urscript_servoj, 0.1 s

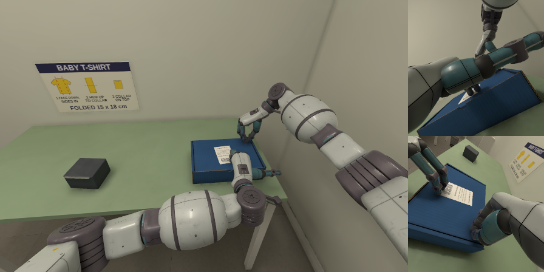R joints 94 30 -45 49 88 -85 -70, 913 -280 875, 0 0 -100, 19 98 0, 0, tips 20 51 152, 30 63 154, 5 62 153. L joints 81 11 -84 99 149 85 -94, 759 -190 855, 72 0 -69, -69 0 -72, 33, tips 156 -24 52, 30 -77 155, 6 -77 155. Torso joints 413. Base. Head -5 35. Camera 230 -8 1382, 82 -7 -57, -9 -100 0
servoj([1.6456, 0.5277, -0.7903, 0.8625, 1.5349, -1.4883, -1.2250]) # right
rq_move(255) # right
set_thumb([0.020, 0.051, 0.152]) # right
set_index([0.030, 0.063, 0.154]) # right
set_middle([0.005, 0.062, 0.153]) # right
servoj([1.4054, 0.1944, -1.4641, 1.7300, 2.6079, 1.4829, -1.6461]) # left
rq_move(185) # left
set_thumb([0.156, -0.024, 0.052]) # left
set_index([0.030, -0.077, 0.155]) # left
set_middle([0.006, -0.077, 0.155]) # left
set_torso([0.413])
set_base([0.000, 0.000, 0.0000])
set_head([-0.0880, 0.6092])

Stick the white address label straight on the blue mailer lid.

servoj([1.6428, 0.5215, -0.7913, 0.8459, 1.5345, -1.4835, -1.2377]) # right
set_thumb([0.023, 0.063, 0.148]) # right
set_index([0.029, 0.055, 0.151]) # right
set_middle([0.006, 0.060, 0.152]) # right
servoj([1.4084, 0.1966, -1.4565, 1.7091, 2.6179, 1.4601, -1.6419]) # left
rq_move(186) # left
set_thumb([0.155, -0.024, 0.052]) # left
set_index([0.030, -0.076, 0.155]) # left
